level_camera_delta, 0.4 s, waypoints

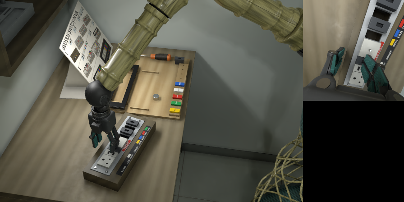R -164 1015 941, 3 100 -1, 92 -3 -40, 59. Base. Camera 1868, 0 65 76, 100 0 0

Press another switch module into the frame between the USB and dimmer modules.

R499481502501501503499 B500500500
